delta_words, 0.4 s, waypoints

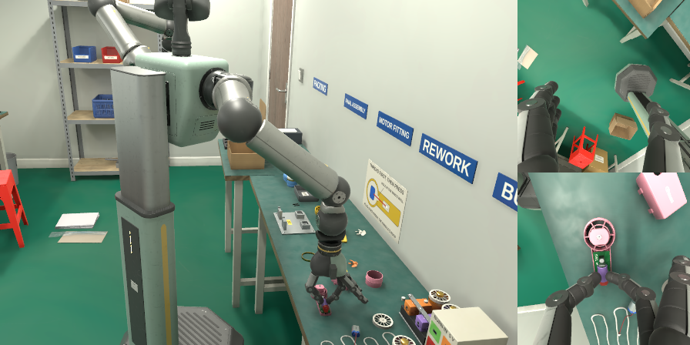R 203 691 905, 3 100 0, 100 -3 8, 5, tips 0 -13 144, 23 97 134, 0 10 145, -23 99 133. L -388 352 1910, 0 100 0, 71 0 -71, 126, tips 0 76 145, 23 -74 147, 0 -74 147, -23 -74 147. Base. Camera 727, 1 35 94, 100 -4 0

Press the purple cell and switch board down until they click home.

R left 1 down 6 away 9 tipright 2 open 16t500492501i500505497m500508501r500503497 L right 0 B500500500
